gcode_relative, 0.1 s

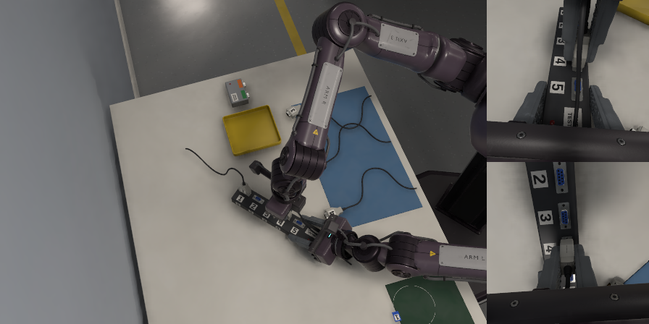R 506 -387 49, 1 0 -100, -100 -7 -1, 14. L 513 -338 22, 6 -86 -51, -100 -7 0, 50. Camera 900 -115 1236, -33 -33 -88, -61 79 -7

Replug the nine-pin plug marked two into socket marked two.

T1 G91 G1 X-0.1 Y-0.3 Z1.4 A0.0 B0.0 C0.0 S0.2
T2 G91 G1 X-0.1 Y-0.2 Z0.0 A0.0 B0.0 C0.0 S39.8
